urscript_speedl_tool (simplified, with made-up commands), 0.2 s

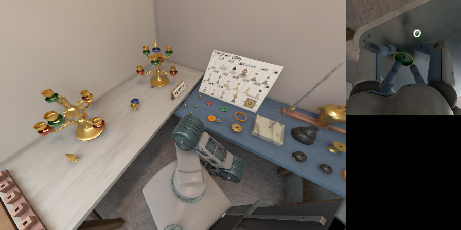R 135 1090 236, -1 100 -1, -55 -1 -84, 58, tips 0 -39 157, 49 0 158, 0 39 157, -20 0 157. Base. Head -33 51. Camera 1367, 0 77 63, 100 0 0

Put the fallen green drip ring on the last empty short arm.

speedl(in_tool([-0.010, 0.001, -0.001, 0.00, 0.00, 0.00]), a=5)
rq_move(163)
set_thumb([0.000, 0.000, 0.000])
set_index([0.000, 0.000, 0.000])
set_middle([0.000, 0.000, 0.000])
set_ring([-0.008, 0.000, 0.000])
set_base([0.000, 0.000, 0.00])
set_head([0.00, 0.00])
